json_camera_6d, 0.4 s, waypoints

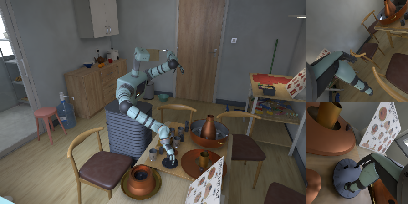R 114 381 1233, 2 91 42, 37 39 -85, 41, tips 13 3 104, 12 76 105, 5 37 56. L 269 -310 1999, 1 91 42, -88 -19 43, 81, tips 13 10 103, 18 -89 104, 3 -90 105. Base. Camera 1658, -1 -91 -42
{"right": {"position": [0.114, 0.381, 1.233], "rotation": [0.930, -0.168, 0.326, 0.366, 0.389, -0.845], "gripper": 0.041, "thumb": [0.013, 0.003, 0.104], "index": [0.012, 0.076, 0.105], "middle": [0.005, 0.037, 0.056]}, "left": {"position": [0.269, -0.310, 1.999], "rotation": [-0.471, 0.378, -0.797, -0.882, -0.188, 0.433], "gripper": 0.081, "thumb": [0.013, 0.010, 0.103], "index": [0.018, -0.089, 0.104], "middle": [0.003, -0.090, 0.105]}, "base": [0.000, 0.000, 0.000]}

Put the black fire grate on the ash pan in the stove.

{"right": {"position": [0.081, 0.344, 1.188], "rotation": [0.979, -0.102, 0.177, 0.204, 0.409, -0.889], "gripper": 0.027, "thumb": [0.013, 0.009, 0.105], "index": [0.013, 0.069, 0.105], "middle": [0.005, 0.037, 0.055]}, "left": {"position": [0.269, -0.310, 2.000], "rotation": [-0.473, 0.371, -0.799, -0.881, -0.189, 0.434], "gripper": 0.081, "thumb": [0.013, 0.010, 0.103], "index": [0.018, -0.089, 0.104], "middle": [0.003, -0.090, 0.105]}, "base": [0.000, 0.000, 0.000]}
